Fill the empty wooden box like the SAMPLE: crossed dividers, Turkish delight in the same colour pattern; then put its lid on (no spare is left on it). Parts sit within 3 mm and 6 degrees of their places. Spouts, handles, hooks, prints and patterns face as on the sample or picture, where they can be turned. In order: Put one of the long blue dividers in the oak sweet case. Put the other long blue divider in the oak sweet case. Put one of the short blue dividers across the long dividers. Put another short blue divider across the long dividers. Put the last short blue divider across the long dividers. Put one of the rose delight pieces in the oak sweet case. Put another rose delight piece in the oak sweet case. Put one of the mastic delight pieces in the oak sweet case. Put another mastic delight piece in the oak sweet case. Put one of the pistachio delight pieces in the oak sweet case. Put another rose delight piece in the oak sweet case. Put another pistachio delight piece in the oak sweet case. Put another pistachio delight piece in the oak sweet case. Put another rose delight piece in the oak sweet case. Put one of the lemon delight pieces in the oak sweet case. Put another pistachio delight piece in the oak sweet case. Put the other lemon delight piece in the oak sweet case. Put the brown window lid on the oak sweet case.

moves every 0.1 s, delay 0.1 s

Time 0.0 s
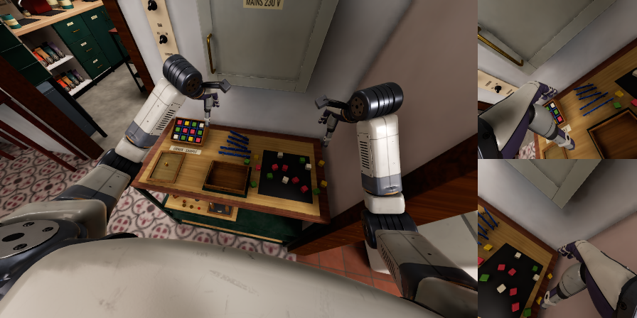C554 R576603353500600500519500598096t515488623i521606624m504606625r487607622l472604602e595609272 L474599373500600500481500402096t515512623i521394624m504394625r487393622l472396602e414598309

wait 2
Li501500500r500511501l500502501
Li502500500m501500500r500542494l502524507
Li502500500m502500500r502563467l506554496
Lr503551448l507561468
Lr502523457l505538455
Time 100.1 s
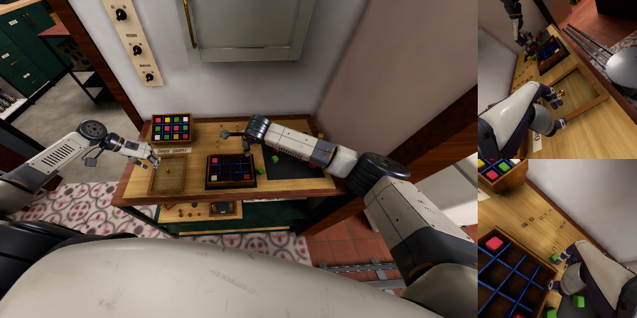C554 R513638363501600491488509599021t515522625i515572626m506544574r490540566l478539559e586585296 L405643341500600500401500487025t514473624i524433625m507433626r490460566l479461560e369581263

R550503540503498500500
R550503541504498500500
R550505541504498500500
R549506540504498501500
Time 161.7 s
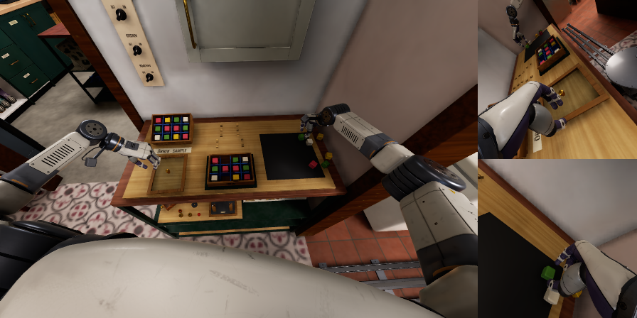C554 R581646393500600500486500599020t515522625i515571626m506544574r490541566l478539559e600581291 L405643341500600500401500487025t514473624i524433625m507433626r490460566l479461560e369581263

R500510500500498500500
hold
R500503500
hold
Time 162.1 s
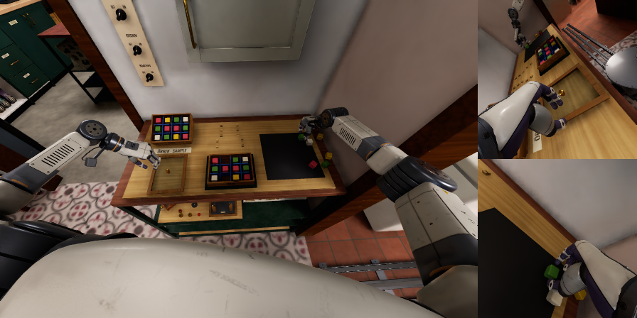C554 R581649393500600500483500599020t515522625i515571626m506544574r490541566l478539559e599582291 L405643341500600500401500487025t514473624i524433625m507433626r490460566l479461560e369581263

Rt500506500i500493500
hold
Rt500506500i500493500
Rt500505500i500493500
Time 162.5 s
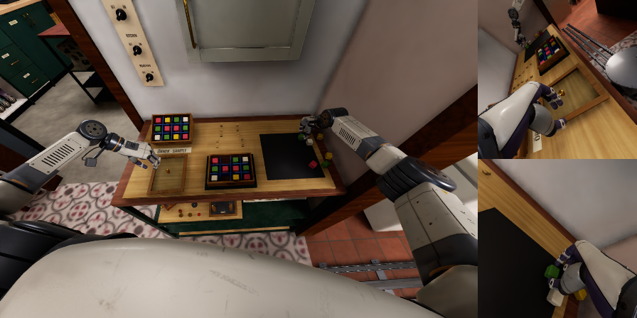C554 R581649393500600500483500599013t515527625i515566626m506544574r490541566l478539559e599582291 L405643341500600500401500487025t514473624i524433625m507433626r490460566l479461560e369581263

Rt500504499i500494499
Rt501505498i501493497m500500497r500500498l501500498
R500498500r500500497
R500493500i501495498m500500497l501500497
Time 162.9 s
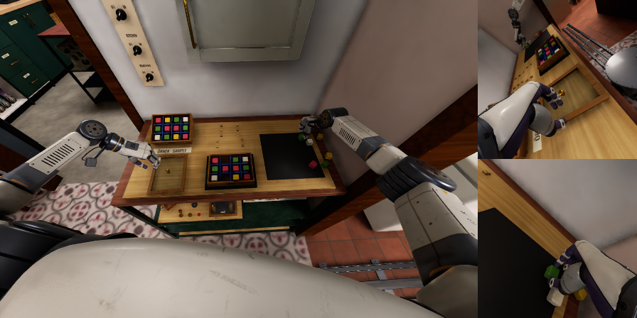C554 R581649393500600500483500599012t515527625i515564626m506544572r490540564l479539558e599582291 L405643341500600500401500487025t514473624i524433625m507433626r490460566l479461560e369581263

R500484500500498500500t500506499i500496499m500500497r500500497
R500474500500495500500
R490471494500490500500m500500497r500501498l500501498
R475475484500485500500
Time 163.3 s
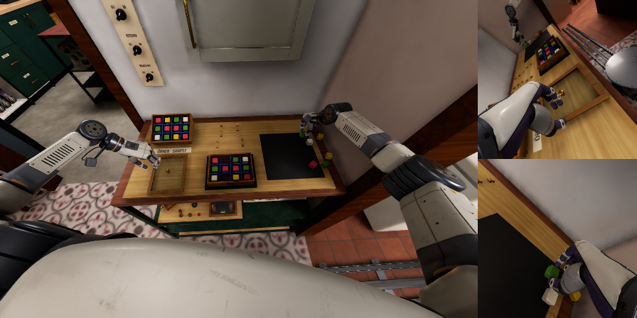C554 R580640393500600500477500597012t515527624i515564625m506544569r490541561l479539555e602579290 L405643341500600500401500487025t514473624i524433625m507433626r490460566l479461560e369581263

R460484474500481500500
R453490469500480500500e513500491
R449494467499479500500e509500493
R448496467499479501500e505501496
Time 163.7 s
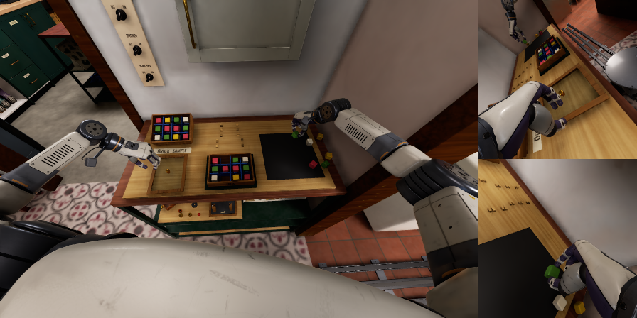C554 R563635382501600500452500588012t515527624i515564625m506544568r490541560l479540554e607579286 L405643341500600500401500487025t514473624i524433625m507433626r490460566l479461560e369581263

R449497468499479501500
R450498468499480501500
R448498467500479500500
R449498468500479500500
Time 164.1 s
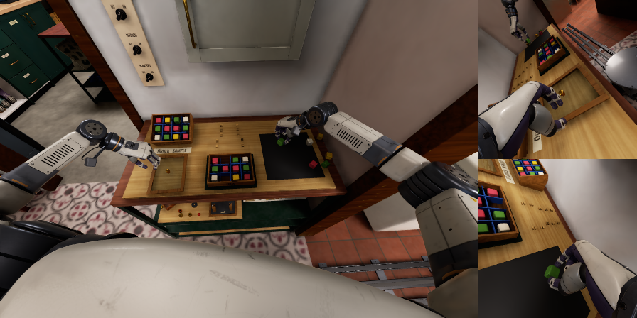C554 R543634369500600500430500571012t515527624i515564625m506544568r490541560l479540554e607580286 L405643341500600500401500487025t514473624i524433625m507433626r490460566l479461560e368581263

R449499468500479500500
R448500467499480501500
R448500467499480501500e485503509
R449500467499480500500
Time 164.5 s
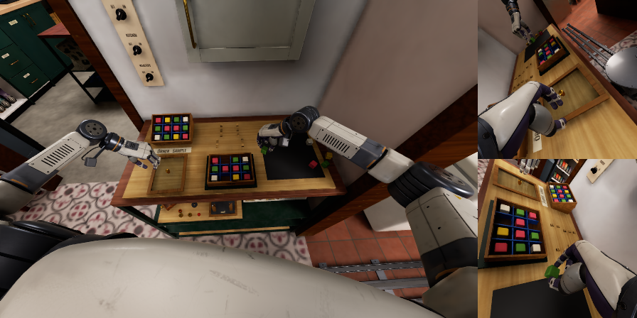C554 R523634356500600500413500549012t515527624i515564625m506544568r490541560l479540554e602583288 L405643341500600500401500487025t514473624i524433625m507433626r490460566l479461560e369581263

R449500468500479500500
R448502467500479500500
R450503468500480501500
R449503468500480501500
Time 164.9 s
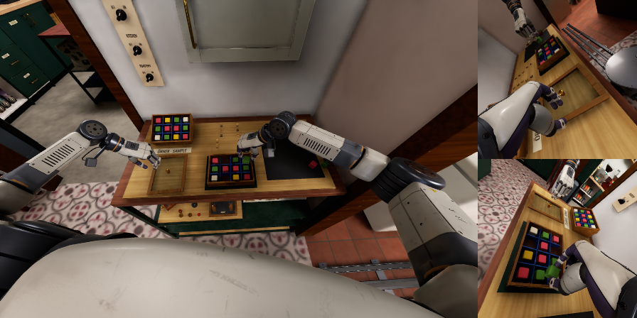C554 R503634343500600500403500523012t515527624i515564625m506544568r490541560l479540554e593585293 L405643341500600500401500487025t514473624i524433625m507433626r490460566l479461560e369581263

R452506469500480500500
R457511473500481500500
R470518481499485500500e475508506
R485525490499491500500e485509501
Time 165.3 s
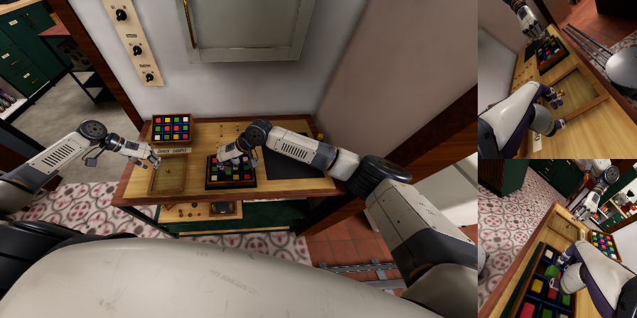C554 R486639332500600500400500498012t515527624i515564625m506544568r490541560l479540554e582588296 L405643341500600500401500487025t514473624i524433625m507433626r490460566l479461560e369581263

R496525497
R501520500
R501511501t500503499i501497499
Rt500501500i500499500
